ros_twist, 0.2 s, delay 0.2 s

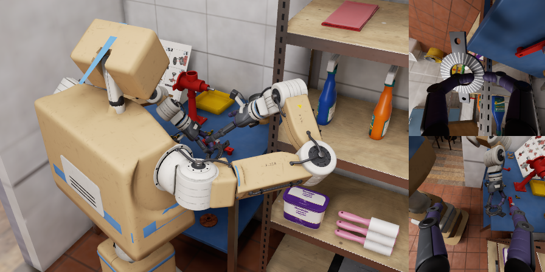R 355 -30 336, -18 76 -63, 96 28 7, 126, tips 0 -74 146, 0 74 147. L 452 106 120, 44 -53 -73, 68 72 -12, 14, tips 0 18 131, 0 -12 129. Base. Camera -458 -841 1104, 55 61 -57, 73 -69 -2

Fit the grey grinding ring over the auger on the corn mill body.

right_twist: {linear: {x: 0.000, y: 0.003, z: 0.000}, angular: {x: 0.00, y: 0.00, z: 0.00}}
right_gripper: {position: 0.126}
right_thumb: {thumb_x: 0.000, thumb_y: 0.000, thumb_z: 0.000}
right_index: {index_x: 0.000, index_y: 0.000, index_z: 0.000}
left_twist: {linear: {x: -0.064, y: 0.279, z: 0.049}, angular: {x: 0.29, y: -0.91, z: -0.74}}
left_gripper: {position: 0.000}
left_thumb: {thumb_x: 0.000, thumb_y: 0.000, thumb_z: 0.000}
left_index: {index_x: 0.000, index_y: 0.000, index_z: 0.000}
cmd_vel: {linear: {x: 0.000, y: 0.000}, angular: {z: 0.00}}
